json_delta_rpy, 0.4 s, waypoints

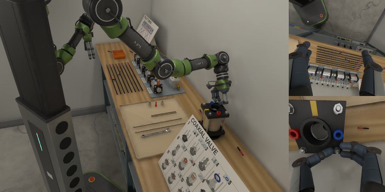R 569 -538 1028, 0 0 -100, 60 80 0, 13, tips 0 -16 129, 12 15 130, -12 14 130. L 414 320 1136, 0 0 -100, 42 91 0, 126, tips 0 75 145, 12 -74 147, -12 -74 147. Base. Camera -518 -900 1780, 65 52 -55, 63 -78 1

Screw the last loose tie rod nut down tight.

{"right": {"position": {"x": -0.2, "y": 0.0, "z": 0.1}, "rotation": {"roll": 0.2, "pitch": -0.1, "yaw": 0.0}, "grip": 0.02, "thumb": {"thumb_x": 0.0, "thumb_y": 6.6, "thumb_z": 0.1}, "index": {"index_x": 0.0, "index_y": -6.4, "index_z": 0.1}, "middle": {"middle_x": 0.0, "middle_y": -4.0, "middle_z": 0.0}}, "left": {"position": {"x": -0.1, "y": -0.2, "z": 0.2}}}
